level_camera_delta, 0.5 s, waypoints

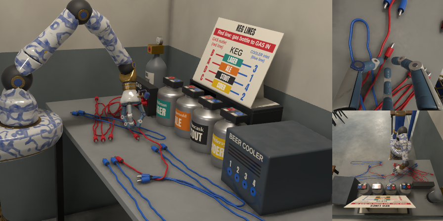R -98 669 1688, 17 91 -37, -91 0 -41, 22, tips 0 -19 146, 16 9 147, -17 9 147. Base. Camera 1478, 2 33 94, 100 -6 0

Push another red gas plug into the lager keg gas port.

R499536500500500500499i501501500m500501501
